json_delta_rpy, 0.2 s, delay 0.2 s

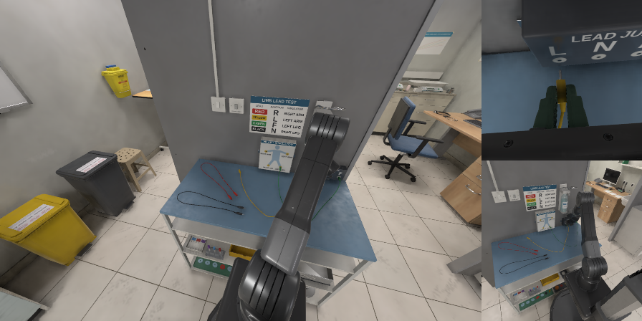R 748 -185 59, 57 5 -82, 8 -100 0, 11. Base. Camera -84 26 737, 76 24 -60, 31 -95 0

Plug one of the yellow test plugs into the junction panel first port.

{"arm": {"position": {"x": 7.6, "y": 0.7, "z": -0.5}, "grip": 0.00}}
